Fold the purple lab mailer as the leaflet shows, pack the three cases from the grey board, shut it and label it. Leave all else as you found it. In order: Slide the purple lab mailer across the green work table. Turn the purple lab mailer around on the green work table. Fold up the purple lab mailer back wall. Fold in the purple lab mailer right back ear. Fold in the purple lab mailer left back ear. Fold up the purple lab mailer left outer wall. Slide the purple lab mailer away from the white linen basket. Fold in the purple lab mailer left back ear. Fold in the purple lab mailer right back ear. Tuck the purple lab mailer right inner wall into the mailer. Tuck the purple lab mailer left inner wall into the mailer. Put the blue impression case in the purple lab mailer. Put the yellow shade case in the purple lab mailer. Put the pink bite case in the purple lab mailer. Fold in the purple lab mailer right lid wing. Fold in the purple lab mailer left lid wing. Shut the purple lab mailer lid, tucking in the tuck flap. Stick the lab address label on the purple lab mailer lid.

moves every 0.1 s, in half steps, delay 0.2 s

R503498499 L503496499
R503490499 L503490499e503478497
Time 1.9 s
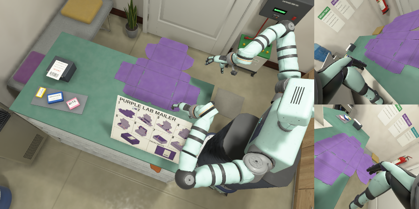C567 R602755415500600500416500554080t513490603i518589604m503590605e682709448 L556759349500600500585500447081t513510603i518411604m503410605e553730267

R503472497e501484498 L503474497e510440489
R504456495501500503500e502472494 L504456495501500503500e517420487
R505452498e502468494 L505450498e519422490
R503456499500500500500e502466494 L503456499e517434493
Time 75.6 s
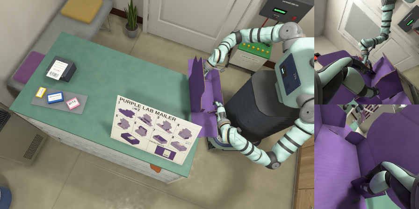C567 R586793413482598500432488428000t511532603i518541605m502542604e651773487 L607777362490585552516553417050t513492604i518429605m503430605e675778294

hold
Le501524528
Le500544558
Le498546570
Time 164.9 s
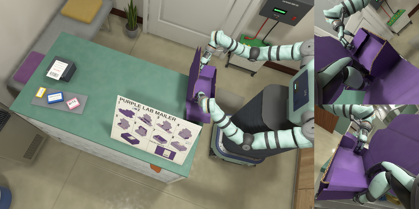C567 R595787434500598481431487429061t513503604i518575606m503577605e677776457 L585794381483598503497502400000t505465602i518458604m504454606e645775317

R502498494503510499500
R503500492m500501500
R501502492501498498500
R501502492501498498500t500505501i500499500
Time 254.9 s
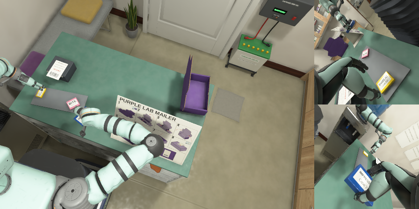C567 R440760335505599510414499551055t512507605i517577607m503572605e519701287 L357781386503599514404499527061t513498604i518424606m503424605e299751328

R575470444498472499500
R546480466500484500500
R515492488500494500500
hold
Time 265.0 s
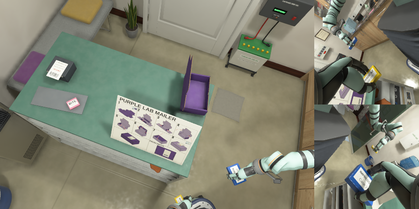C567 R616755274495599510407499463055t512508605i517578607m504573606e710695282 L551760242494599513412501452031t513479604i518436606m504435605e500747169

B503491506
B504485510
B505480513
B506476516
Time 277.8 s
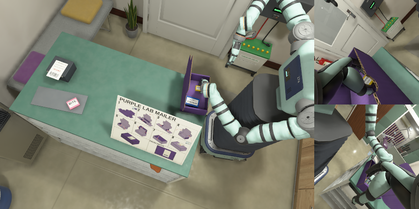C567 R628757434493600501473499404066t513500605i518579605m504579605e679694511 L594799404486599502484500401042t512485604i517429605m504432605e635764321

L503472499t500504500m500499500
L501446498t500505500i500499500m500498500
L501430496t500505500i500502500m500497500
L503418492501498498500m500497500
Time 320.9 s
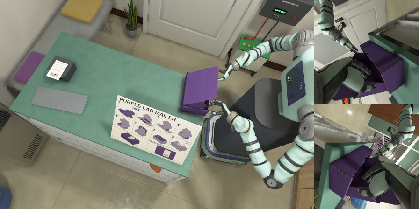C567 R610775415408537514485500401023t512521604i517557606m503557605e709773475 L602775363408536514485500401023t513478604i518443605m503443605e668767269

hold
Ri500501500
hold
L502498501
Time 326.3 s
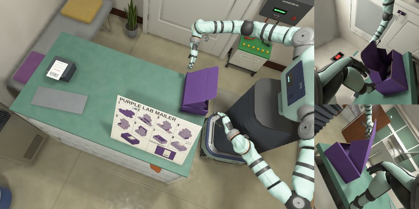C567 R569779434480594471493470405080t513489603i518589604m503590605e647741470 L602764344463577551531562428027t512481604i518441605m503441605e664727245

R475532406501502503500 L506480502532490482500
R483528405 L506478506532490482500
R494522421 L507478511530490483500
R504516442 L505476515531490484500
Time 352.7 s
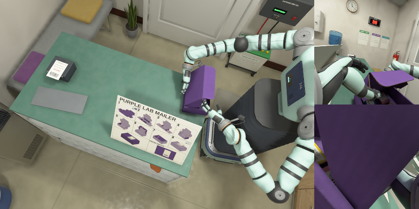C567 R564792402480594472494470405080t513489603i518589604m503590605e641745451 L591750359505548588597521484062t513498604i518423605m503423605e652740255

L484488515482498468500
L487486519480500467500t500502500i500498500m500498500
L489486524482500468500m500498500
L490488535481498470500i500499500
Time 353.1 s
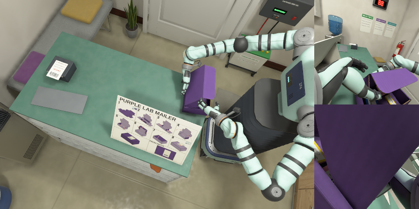C567 R564792401481594472496470405080t513489603i518589604m503590605e641745450 L588748362517556581598494484068t513501604i518421605m503421605e641730259

L490490545481498470500t500501500i500498500m500498500
L497494563487500478500
L505500580491500488500t500502500
L511506593
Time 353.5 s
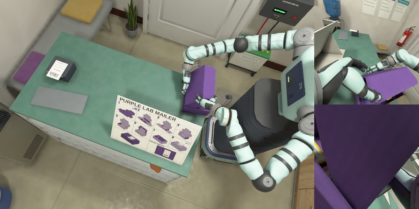C567 R564792401481594472496470405080t513489603i518589604m503590605e641745450 L586747372529560574595471486071t513502604i518418605m503419605e628724269

L514512597t500499500i500501500m500501500
L514518579t500499500
L513520553t500496500i500503500m500502500
L511514527t500495501
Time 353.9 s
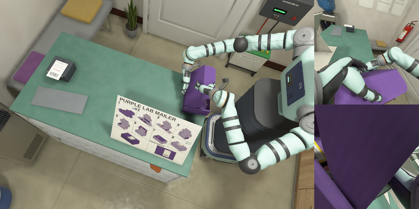C567 R564792401481594472496470405080t513489603i518589604m503590605e641745451 L587751391531561573594468487071t513502604i518419605m503419605e619728286

L508508507501498503500t500488501i500507501m500504500
L507506498501500504500t500497500i500504500m500504500
L508506496502500507500t500494500i500504500m500502500
L511510498503500516500t500490500i500506500m500504500
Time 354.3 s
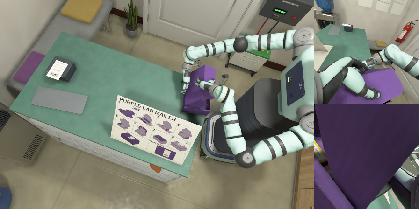C567 R564792401481594472496470405080t513489603i518589604m503590605e641745451 L589754395529561573595470487059t513494605i518424606m503422605e619731289

L518516498505500527500t500496500i500502500m500501500
L522518497507500534500t500495500i500503500m500503500
L522518497506500536500t500496500i500503500m500504500
L522520497506500536500i500504500
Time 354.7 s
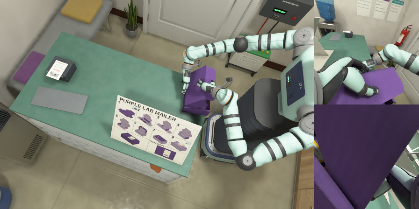C567 R564792401481594471496470405080t513489603i518589604m503590605e641745451 L591757394518563575598489486052t514490605i518428606m503424605e623739286

L522522497505500538500t499493499i500505500m500505500
L518520498505500538500t499493499i500505500e540552495
L515520499506500536500t499495499i500503499m500505499e540548495
L513520498506500536500t499495499i500503499m500506499e545552499
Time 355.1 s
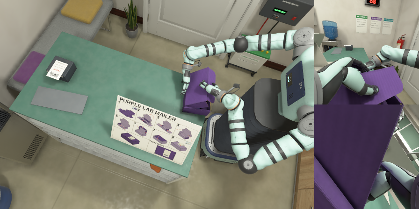C567 R564792401481594471496470405080t513489603i518589604m503590605e641745450 L595762394500563577598517486044t514487605i518433606m504428606e632751285

L511520500506498536500m500504500e549552501
L511522500506498536500t500499500i500500501m500500501
L509522499506500536500t498499500i500501500m500501500
L509522499506500536500t498493499i500505499m500503499
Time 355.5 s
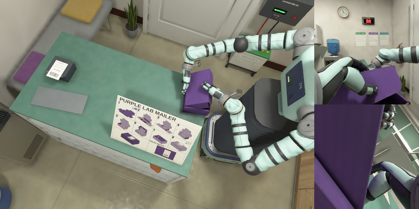C567 R564792401481594472496470405080t513489603i518589604m503590605e641745450 L597766394482558580589544488040t515485604i518435605m504430605e642762284

L508522501506500536500t498494499i500504499m500502499
L506522500505500534500t498494499i500504500m500502500
L509524499504498529500t499494499i499504500m500502500e568546523
L509524499504498525500i499505499e574544531
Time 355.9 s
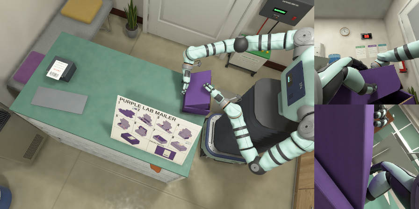C567 R564792401481594471496470405080t513489603i517589604m503590605e641745450 L598771394469548582574566490035t515482604i518437605m504432605e656772287

Ri501500500 L509522499503500520500t499493499i499507499m500503500e582544543
L507520498503500514500t499492499i500507499e577536545
L507518498500500506500t499491499i500508499m500503500e559524538
L506512500499500497500t499489498i500508499m500504499e512504507
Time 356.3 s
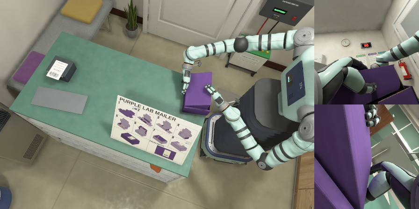C567 R564792401481594472495470405080t513489603i518589604m503590605e641745450 L600776393461540583563577492032t515480604i518439605m504434605e672781295

L507508498498500489500t499492498i500506499m500503499e462482469
L508506496496500477500t500499500i500501500m500501500e430466451
L508502496495500466500t500502500i500499500
L510502495494500464500t500503500i500498500m500499500
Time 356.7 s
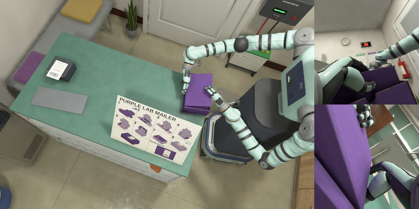C567 R564792401481594472496470405080t513489603i518589604m503590605e641745450 L601778393467546582572569491030t515479604i518440605m504434605e667778290

L510502497494500464500t500500499i500499500m500501500
L511502498493500466500t500501500i500499500m500501500
L511504498494500468500t500503501i500497500m499500500
L511506498496502471500t500511501i500491500m499494499e465474492
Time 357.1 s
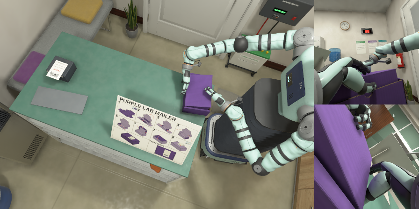C567 R564792401481594472496470405080t513489603i518589604m503590605e641745450 L603779392479556580586549489033t515480603i518439605m504431606e655771284

L511506498494502475500t499505500i500496500m499499499e469476493
L511508500495500479500t499509500i500493500m499495499e478484496
L508508501498500482500t499504500i500498500m499500500
L506510500498500482500t499509500i500492500m499494500
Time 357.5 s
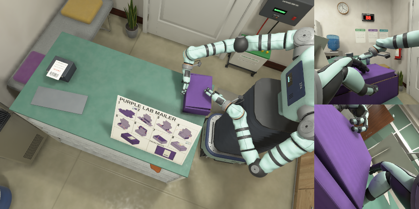C567 R564792401481594472496470405080t513489603i518589604m503590605e641745450 L605781392490561579594531487047t514488604i518432605m504425605e650767283

L506510500497500484500
L504508499m499496500
L502508501499500497500
L502510501
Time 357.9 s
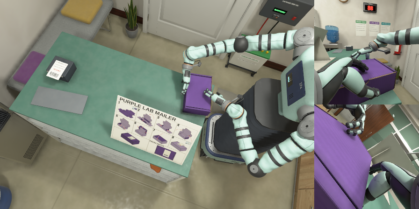C567 R564792401481594472496470405080t513489603i518589604m503590605e641745450 L607783392497562578597521487061t513496604i518425605m504420605e648765283

L502510501m498499501
L499510502
Lm496501502
Lm496502502
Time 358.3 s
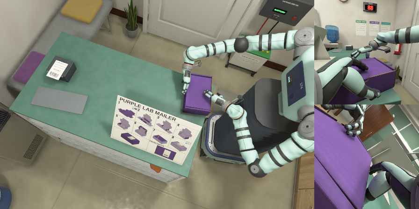C567 R565792401480594472496470405080t513489603i518589604m503590605e641745450 L607784391496562578597522487063t513497604i518425605m506418604e649766283

Lm496502502
Lm495503502
hold
R499498504 Lm495503501
L501508504m495504501
Lm494504501
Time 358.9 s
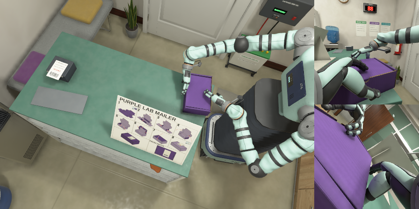C567 R564792401481594472496470405080t513489603i518589604m503590605e641744450 L607784391495562578597523487062t513497604i518425605m506419605e649766283

hold
Lm494505501
Lm493505501
hold
Lm493506501
Lm493506501
Lm493507501
Lm493507501
hold
Lm493508501
hold
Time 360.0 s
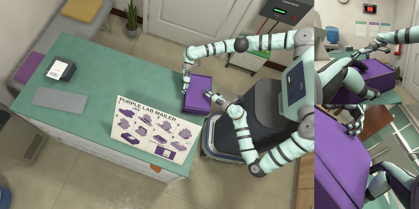C567 R564792402480594472496470405080t513489603i518589604m503590605e641744450 L607784392495562578596524487062t513497604i518425605m503420605e649766283

hold
Lm493508501
Lm493509501
hold
hold
hold
Lm494509500
Lm494510500
hold
hold
hold
hold
hold
Lm494510500
hold
hold
hold
Lm494511500
hold
hold
hold
hold
hold
hold
hold
hold
Lm494512500
hold
hold
hold
Lm495512500
hold
hold
hold
hold
hold
hold
hold
Lm495513500
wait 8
R487494506 L502498501
R479488518500498500500 L503482497t500496500i500504500m497510500
R491482548 L503458480499502497500t500490500i500510500m501509500e481472476
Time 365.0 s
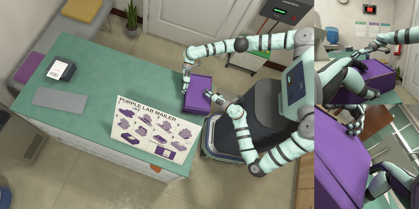C567 R564792402480594472496470405080t513489603i518589604m503590605e639743448 L607784392495562578596524487061t513497604i518425605m503421605e649766283

R508474577 L503440463498502506500t500487500i500513500m504507500e481458459
R517470593 L507446464496504518500t500488500i500513500m503510500
R521472595t500503501i499498501m500497500 L508458471497508526500t500498500i500501500m501502500
R529468585e524492564 L505468474495510530500t501487498i499508499m500506499
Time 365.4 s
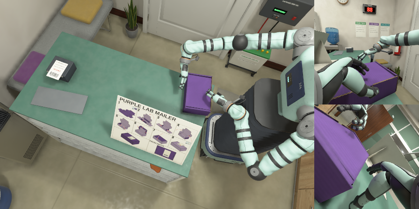C567 R561788415481594471496470405080t513489603i518589604m503590605e640740455 L607774386495564577596526486041t513487604i518435605m503433605e646759276

R534466570 L503472475494510530500t500498500i500503500m500504500
R524478540 L504482484498506518500t499497500i500504500
R510490512 Lt500494499i500505499m500503499
L501498498t501480495i499513497m500507498
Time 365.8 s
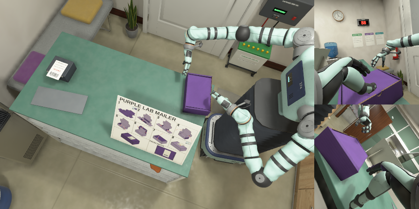C567 R567781432480594472496470405080t513492604i517587605m503587605e646740468 L607768381486565575587545478026t513479604i518442605m503440605e648755269

Rt500503501i500498501m500497500 L501498498500500500500t500499500i500501500m500501500
Rt500505501m500499500 Lt499506501i500495501m500499501
Rt500513502i500493502m500496500 Lt499512503
Rt499501500i500498500m500499500
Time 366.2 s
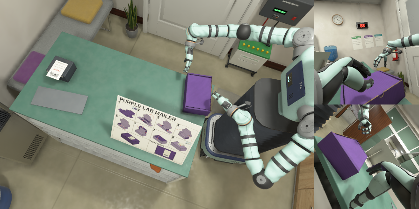C567 R567781433481594471496470405080t513493604i517586605m503585605e646739468 L607768380486564575586545478012t513470602i517448604m503444604e648755269

Rt500507501i500495501m500496500
Rt500495499i500503499m500499500 L502498501
R508494503t500499500i500504499m500499500 L503496499499500502500
R531476520500502500500t500511500i500498500m500496500 L502484488497504514500
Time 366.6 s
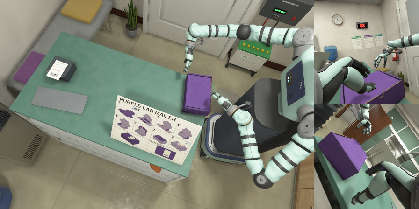C567 R567781433481594471496470405068t513500606i517579607m503583605e646739468 L607768380486564575586545478026t512480605i518441605m503442605e648755269

R554462534503504499500t500499499i501502499m500498500 L504476478496508524500
R544472525t500498499 L505482485498506518500
R519488507
Ri500504498
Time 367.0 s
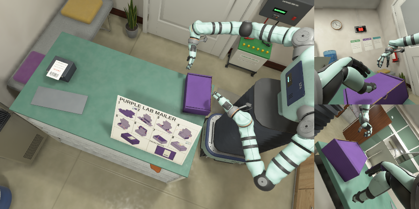C567 R574776437480594473494472404063t513503606i517578607m503580605e654740479 L607765377481564574580554473026t512480605i518441605m503442605e649753266

Rt500501500i500501498m500498500
Rt500503500i500497498m500496500
Ri500508498m500496500
Rt500501500i500506499m500499500
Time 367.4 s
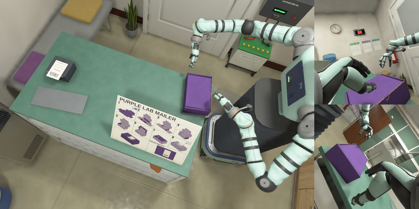C567 R575776438481594473495471404067t513499605i518579607m503579605e654740478 L607765377481564574579555473026t512480605i518441605m503442605e649753266

Rt500512500i500495501m500496500
Rt500500499i500498500m500499500
Rt500500499i500497500
Ri500500499
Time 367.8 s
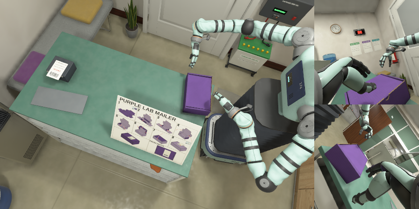C567 R575775438481594473495471404059t513506605i518580606m503575605e654740479 L607765377481564574579555473026t512480605i518441605m503442605e649753266

R508494501t500498500i500498499 L503496499499500502500
R540478508503504499500i500497499 L503490491497504514500
R573462509508508496500i500497500 L506482483494508528500
R592458499510510495500i500498500 L509480482495510532500
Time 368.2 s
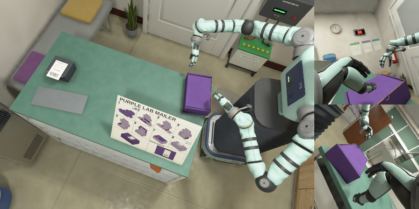C567 R577775438481594473494472404061t513503604i518578605m503575605e658741482 L607764377480564574578556472026t512480605i518441605m503442605e650752265

R595462485511512493500 L506480479497510533500e516488480
R594466475512512491500 L504482478495508532500
R591470471512514490500 L501482479495508532500
R591470471514514490500 L501482479495510532500
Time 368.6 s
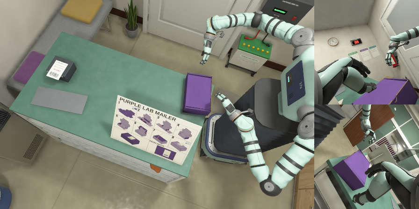C567 R596766438482597484484481403060t513503604i518576605m503575605e673736496 L608760372470561573560572464026t512480605i518441605m503442605e654749260

R592470469514514490500 L503482480495510532500
R594470470512514490500 L505482481495510532500
R586470474512512491500 L504484482496508528500
R555482484506508494500 L502490488498504518500
